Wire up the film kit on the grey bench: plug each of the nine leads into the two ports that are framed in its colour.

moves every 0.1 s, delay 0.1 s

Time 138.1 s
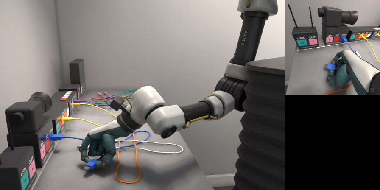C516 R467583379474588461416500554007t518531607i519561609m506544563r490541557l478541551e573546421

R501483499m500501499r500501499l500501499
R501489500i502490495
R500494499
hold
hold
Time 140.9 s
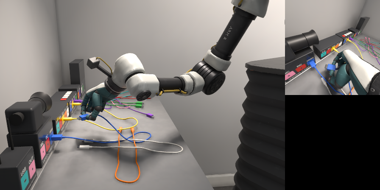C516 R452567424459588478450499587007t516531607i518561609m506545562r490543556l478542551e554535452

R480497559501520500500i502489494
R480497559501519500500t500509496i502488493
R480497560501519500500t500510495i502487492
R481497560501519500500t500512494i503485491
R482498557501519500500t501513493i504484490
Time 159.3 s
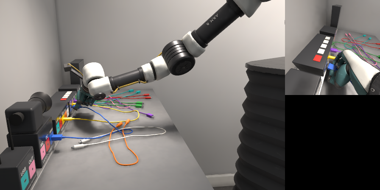C516 R429579479453588499501502600007t517531607i518562608m506545563r490543556l478541551e532521450

Rt501510495i502488494
Rt502511495i503487493
Rt502512494i503485492
hold
Ri502486492
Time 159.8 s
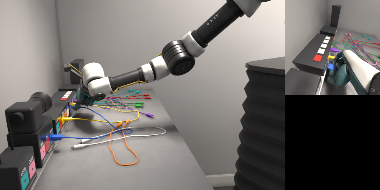C516 R429579479453588499501502600007t517531607i518561608m506545563r490543556l478541551e531521450

Rt501513493
R500497500
hold
hold
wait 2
R503498500
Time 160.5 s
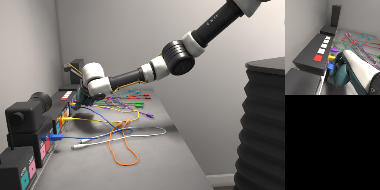C516 R429579479453588499501502600007t517531607i518561608m506545563r490543556l478541551e532521450

R505498500
R507498500t501511494i502487493
R508497499t501506497i502491496l500501500
R509498500t500505497i501493496
R509498500i501493497
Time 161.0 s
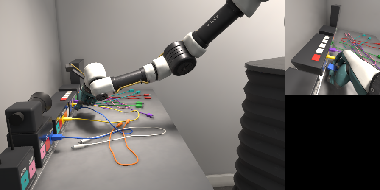C516 R431579479453588499500502600008t518531607i518561608m506545563r490543556l478542551e535522454

hold
hold
hold
hold
hold
R498498500500492496500
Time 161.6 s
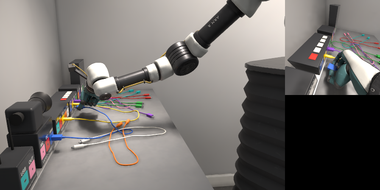C516 R433579479453588498500502600008t518531607i518561608m506545563r490543556l478542551e536523455

R495498500501486493500
R494497500501489495500
R495498499
R494498499
R493498498i502492496
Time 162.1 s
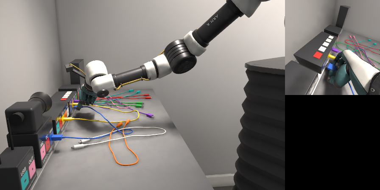C516 R430579479460591493487501599008t518531607i518561608m506545563r490543556l478542551e533521454

R495499499t500507496i502491495
Rt500509495i502490494
R499499500t501510495i502489494
Rt501512494i502487493
Rt501513493i503486492
R499499500499500500500
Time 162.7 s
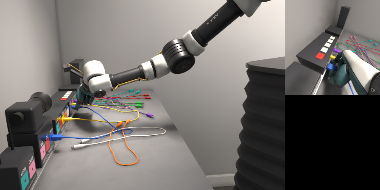C516 R429579479459591494487501599008t518531607i518561608m506545563r490543556l478542551e532521452

hold
hold
hold
hold
hold
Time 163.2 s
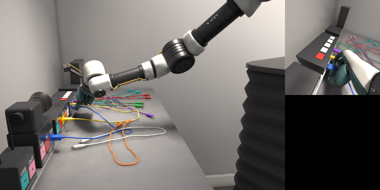C516 R429579479459591493487501599007t518531607i519561608m506545563r490543556l478542551e532520452

hold
hold
hold
hold
hold
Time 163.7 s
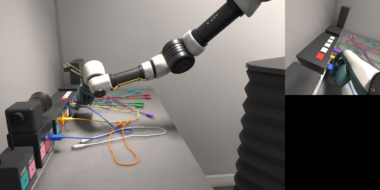C516 R429579479459591493487501599007t517531607i519561608m506545563r490543556l478542551e532520452

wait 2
R501498499
R501498499500500500500t502510495i501490495
R501498499t501503498i500496498
R502497499t500499500i500501500
R506498499501503500500t500498500i500502500
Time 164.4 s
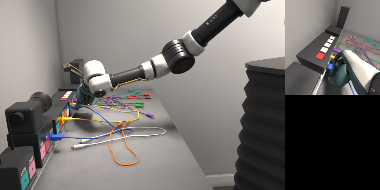C516 R429579479460591493487501599007t518531607i519561608m506545563r490543556l478542551e532521453

R510498500503506500500i500501500
R512498499503507500500
R512497499503507500500t500503499i499498499m500499511r500497510l501497509
R508498499502505500500t500507497i499494497m500499509r500497508l501497507
R504498500t500508497i500493497m500499503r500499503l501499503
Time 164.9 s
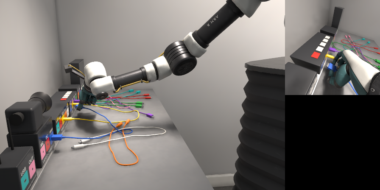C516 R433579479459591502497497600008t518530607i519562608m506544568r490541560l479540555e534523453

Rr500500497l501501498
hold
Rm500500497r500500497l500500498
Rm500500497l500500498
hold
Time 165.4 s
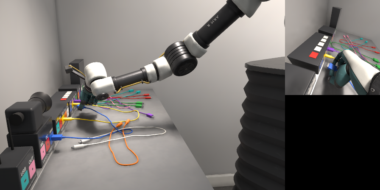C516 R434579479459591502498497600007t517531606i518562608m506544566r490541559l479540554e535523453

Rm500501497r500501498l500501498
R504498499500500501500
R509498497500499502500
R517500495499499503500m500501499r500501499l500501499
R525503493498499504500
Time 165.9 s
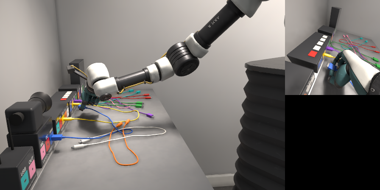C516 R437579478457590501497497600007t517531607i518562608m506545563r490542557l478541552e539524457

R529507492498498503500
R528511492498498502500i501493497r499501499
R521513493499499502500i501494497
R512513495499499501500
R506511497
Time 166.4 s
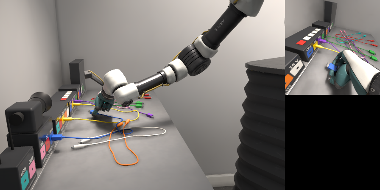C516 R449586474453588498495500600008t517531606i518562608m506545563r490543556l478542551e550526466

R502506498
R501503499t500503499i500497499
Rt501500500i500499500
Rt500498500i500502500
R500498499t500495501i500504500
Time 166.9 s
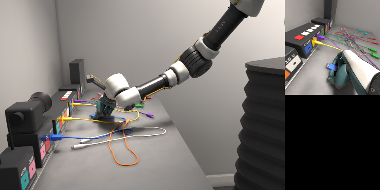C516 R449588474453588498495500600009t517530607i518563608m506545563r490543556l478542551e551527465

Rt499493501i499507500m500499503r500499502l500499501
Rt499495500i499506500m500499506r501497503l501498505
Rt500498499i500503500r500498506l500499503
Rm500500506r500499504l501498505
R503498499m500500505l501499504
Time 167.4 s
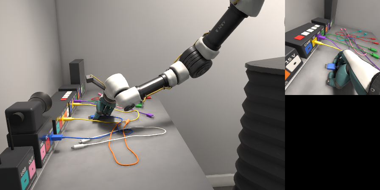C516 R449588474453588498495500600018t517524607i517569608m506544569r490540561l478540555e551527464

R508498500m500499505r500500502
R511498501r500500502
R511498501r500500502l500500502
R508498500r500500502
R504498500r500500502
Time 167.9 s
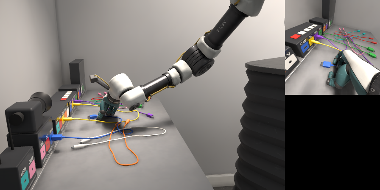C516 R454588475453588498495500600017t517524606i518569608m506543574r490540564l478539560e554526468

Rr500500502
hold
hold
Ri499500500
hold
R500499498
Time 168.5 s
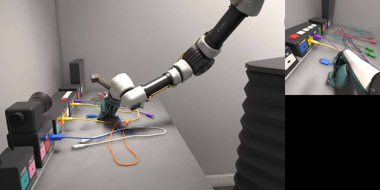C516 R454588475453588498495500600017t517524606i517569608m506543574r490540566l478539560e554525469

hold
hold
hold
hold
R497499505
R494499510500499500500
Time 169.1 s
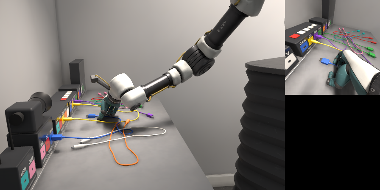C516 R453588475453588497494500600017t517524606i517569608m506543574r490540566l478539560e553526468

R492499508500498500500
R492500503
R494500500
R496500499t501505500i501495500
hold
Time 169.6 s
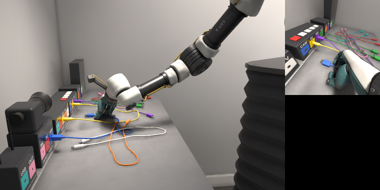C516 R449589478453588497493500600016t517525606i517568608m506543574r490540566l478539560e551525467

Ri500495500
Ri501495500
Ri500495500
Rt499502500i500495500
Rt499503500i500495500
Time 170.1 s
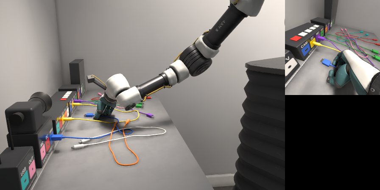C516 R449589478453588497493500600007t518530606i518561608m506543574r490540566l478539560e551526466

Rt500504500i501495500
Rt500504500i501495500
Rt500504500i501495500
Ri500495500
Rt499503500i500495500
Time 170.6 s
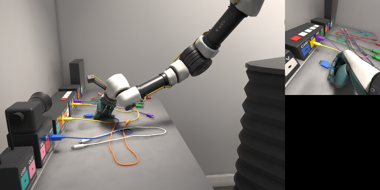C516 R449589478453588496493500600000t518535606i519554608m506543574r490540566l478539560e551526466

Rt499501500i500495499
Rt500498500i501495499
Rt500502499i501497498
Rt501508496i502493495m500500498r500500498l501500498
Rt501514493i502489492m500500497r500500497
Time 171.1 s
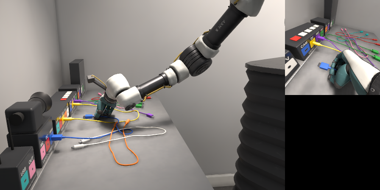C516 R449589478453588496493500600000t518536606i520550608m506543573r490540566l479539560e551526466

Rm500500497l501500497
Rt500508496i500493495m500500497r500500497l501500497
Rt500506497i500494496m500500497r500500497
R501498500i501494497m500500497l500500498
R501496500m500500497r500500497l500500498
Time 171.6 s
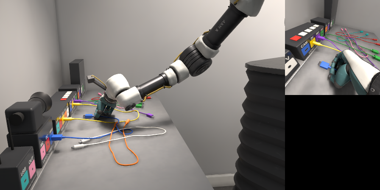C516 R449589478453588497493500600000t519536606i523550607m506543568r490540561l479539555e551526466

R500493499t499507497m500500497l500500498
R500488499m500500497r500501497l500501498
R500482499m500500497l500501498
R501480499m500501498r500501498l500501498
R501480499r500501498
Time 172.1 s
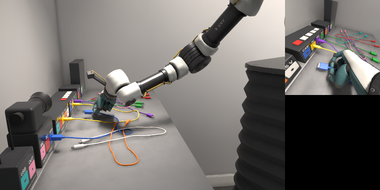C516 R449583478453588497493500600000t519536606i523550608m506543564r490541558l478540552e551522471

R501484499m500501499l500501499
R500489499m500501499r499501499l500501499
Rr499502499
hold
hold
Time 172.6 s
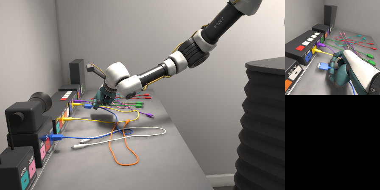C516 R449579478453588497493500600000t519536606i523550608m506545563r490543556l478542551e550519474

R497498501500503499500
R493498503501506497500
R487498504501509494500
R483498505500512492500
R483498503500510494500t499508496i498494495
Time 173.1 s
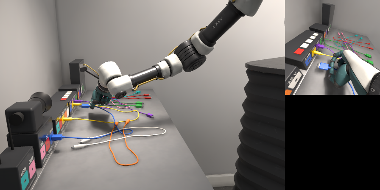C516 R444579480460592502506500600000t519536606i523550608m506545563r490543556l478542551e542522463

R487498501500506496500t499510495i498492494
R492498500500503498500t500508496i499493495
R495497499t500507497i500494496
hold
hold
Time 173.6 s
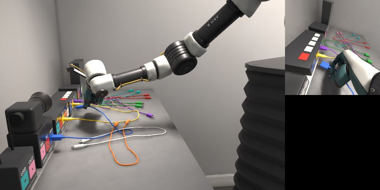C516 R439579480464593504511500599000t518537606i519550608m506545563r490543556l478542551e534522454

hold
hold
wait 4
R501498501501494503500
R501498501501487506500
R500499500501484508500
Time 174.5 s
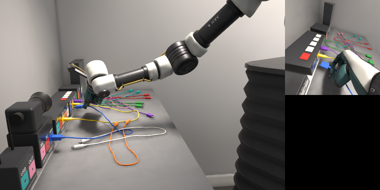C516 R439579481460592502502499600000t518537606i519550608m506545563r490543556l478542551e538522459

R498498499500485508500
R499498499500490505500
hold
hold
hold
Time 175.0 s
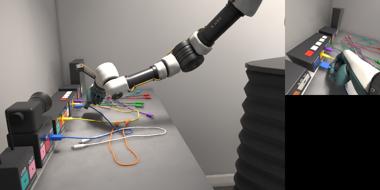C516 R438579480453588496488498599000t518537606i519550608m506545563r490543556l478542551e543521465

hold
hold
R499499499
R497499498
R496499497
R496498498
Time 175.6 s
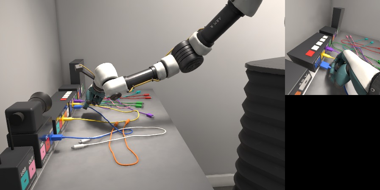C516 R437579480454588496488498599000t518537606i519550608m506545563r490543556l478542551e542522463

R496498499
R496498499
Rt501508496i502493495
Rt501509495i502491494
Rt501511495i502490494
Rt501512494i502489493
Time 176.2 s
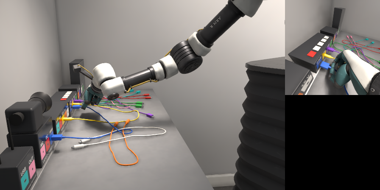C516 R435579480454589496488498599000t518537606i519550608m506545563r490543556l478542551e541522462

R498497498t502514492i503487491
R497497498t502515491
R495496497i503487490
R493496497
R492496497t502514492
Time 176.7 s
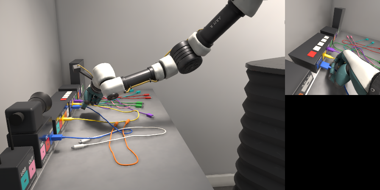C516 R435579480454589496488498599000t518537606i519550607m506545563r490543556l478542551e540522461

R492496497i503487491
R491496496
hold
R492496496
hold
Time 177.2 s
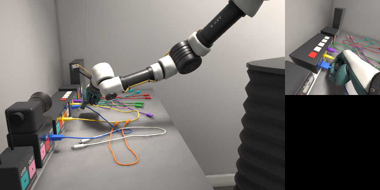C516 R434579480454589496488498599000t518537606i519550607m506545563r490543556l478542551e539522459

hold
R491495496
R489495495
R490496495
R489493494
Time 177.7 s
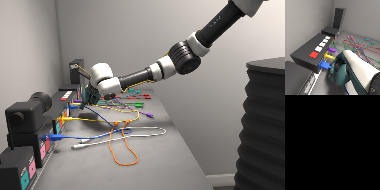C516 R433579480454589496488498599000t518537606i519550607m506545563r490543556l478542551e538522458

hold
hold
R495495498t502514492
R500498500500500500500t501510495i502493494m500500502r500499502l500499501
R501498500t501501499i500504499m500499504r500498506l500499503
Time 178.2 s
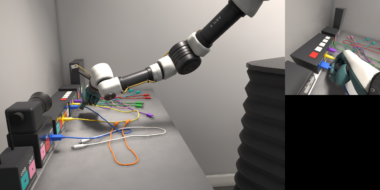C516 R434579480454589496488498599000t518538606i519550607m506545563r490543556l478541551e539522459

Rt500494501i499511500m500499509r500499506l501497506
R500495499t500492502i499512501m500499506r500498508l501498507
R502492500t500494501i499509501l501499505
R506486500t500494500i499507500m500500502
R509481497500498500500t500497499i499503500m500500504l500500501
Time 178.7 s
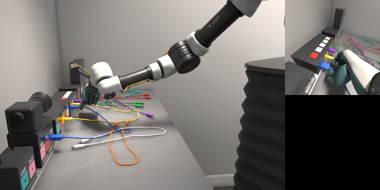C516 R434577480454589496488498599008t518531607i518564608m506544571r490540565l479539559e540521462

R515477489500494499500
R522476479500489498500
R528481466501483497500
R533488456501478496500
R537495449501474495500
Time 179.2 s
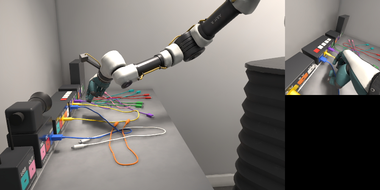C516 R446567466460591487465497594011t518528606i517566608m506543574r490540566l478539559e548510481

R537499446501473495500
R537501446501472495500
R537502446502472496500
R537502446502472497500
R537501446502473497500
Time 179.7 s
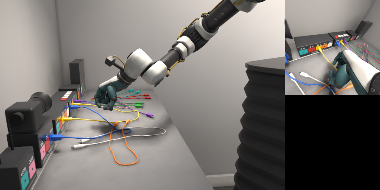C516 R467568438477594475424499565011t518528606i517566608m506543574r490540566l478539559e556507487

R537501446503473497500
R535501447503473497500
R534502449503474498500
R532504451504475499500
R530511455504477499500
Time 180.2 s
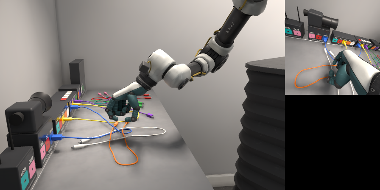C516 R487570410494596474402499522011t518528606i517566608m506543574r490540566l478539559e574529472

R525518462503481499500
R518520473502487499500
R511517484501492500500
R504509493500496500500
R501503498
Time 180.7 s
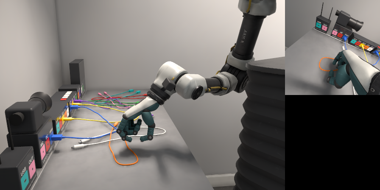C516 R495579398500597476400500500011t518528606i517566608m506543574r490540566l478539559e586540456

hold
hold
hold
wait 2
R500500498
hold
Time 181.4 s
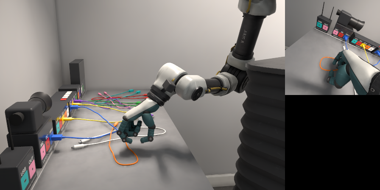C516 R495579398500597476400500500011t518528606i517566608m506543574r490540566l478539559e586540456

hold
hold
R501502494
R501507488
R502512483
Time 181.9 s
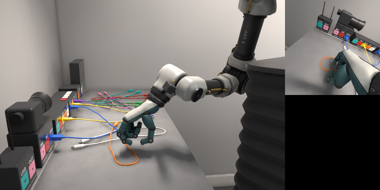C516 R496581396500597476400500500011t518528606i517566608m506543574r490540566l478539559e587542451

R502515481
R502516486
R501514492
R501511497
R500506499t500505500i501495500
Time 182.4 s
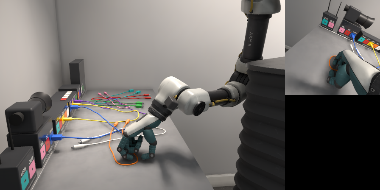C516 R496589390500597476400500500011t518528606i517566608m506543574r490540566l478539559e591545442

hold
Ri501495500
Ri500495500
Ri500495500
Rt500501500i500495500
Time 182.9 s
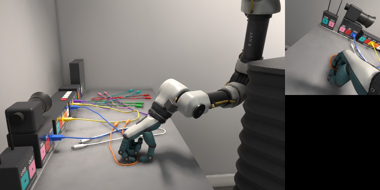C516 R496589390500597476400500500002t518534606i518558608m506544574r490540566l478539559e591545442

Rt500503500i501495500
Rt500503500i501495500
Rt500504500i501495500
Ri501495499
Rt500503500i501496499
